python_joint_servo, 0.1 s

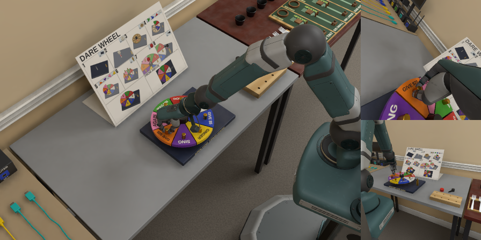R joints -12 28 116 -6 0, 606 130 85, 8 2 -100, 98 20 8, 1, tips 15 35 124, 16 57 126, 7 46 62. Torso joints 566. Base. Camera 158 861 1224, 29 -55 -78, -88 -47 -1
arm.servo_j([-0.207, 0.496, 2.028, -0.113, 0.004])
arm.gripper.move(0.001)
arm.move_thumb(0.015, 0.035, 0.124)
arm.move_index(0.016, 0.057, 0.126)
arm.move_middle(0.007, 0.046, 0.062)
torso.move(0.566)
base.move(0.000, 0.000, 0.000)

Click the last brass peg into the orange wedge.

arm.servo_j([-0.207, 0.493, 2.028, -0.111, 0.004])
arm.gripper.move(0.000)
arm.move_thumb(0.017, 0.050, 0.118)
arm.move_index(0.019, 0.040, 0.119)
